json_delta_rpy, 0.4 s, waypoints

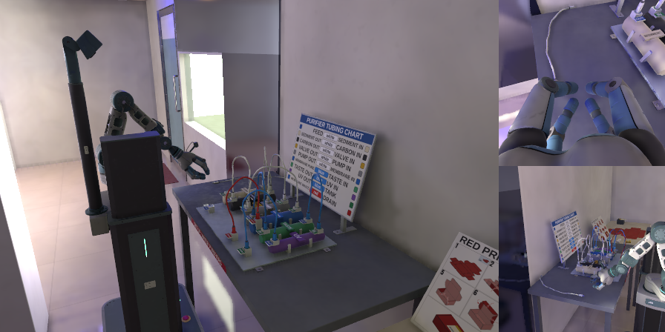R 154 -375 88, -21 -71 -67, -54 66 -52, 25, tips 0 -22 157, 22 0 158, 0 22 157, -22 0 158. Base. Camera -1597 119 728, 87 -37 -32, -40 -92 -2

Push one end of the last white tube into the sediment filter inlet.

{"arm": {"position": {"x": 28.1, "y": -40.8, "z": -8.1}, "rotation": {"roll": 5.8, "pitch": -1.1, "yaw": 9.3}, "thumb": {"thumb_x": 0.0, "thumb_y": -0.4, "thumb_z": 0.0}, "index": {"index_x": 0.6, "index_y": 0.0, "index_z": 0.0}, "middle": {"middle_x": 0.0, "middle_y": -0.5, "middle_z": -0.2}, "ring": {"ring_x": -0.1, "ring_y": 0.0, "ring_z": 0.1}}, "base": {"forward": 0.3, "left": 0.0, "turn_left": 0.0}}
